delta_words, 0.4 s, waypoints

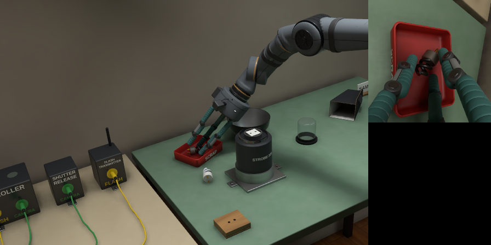R -30 703 1218, -67 74 -8, -74 -67 -9, 39. Camera 1538, -5 45 89, 99 10 0

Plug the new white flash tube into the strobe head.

R right 1 up 2 away 1
